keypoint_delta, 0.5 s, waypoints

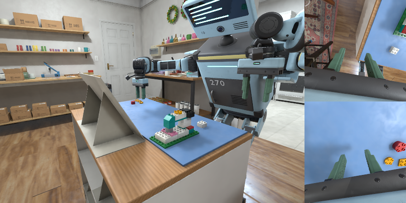R -81 215 991, 0 100 0, -67 0 74, 46. L 335 115 492, 0 100 0, -60 0 80, 49. Base. Camera 304, -1 24 97, 100 2 0

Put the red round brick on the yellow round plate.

R432525617500500504497499501 L500500500500500500500500500 B500500500
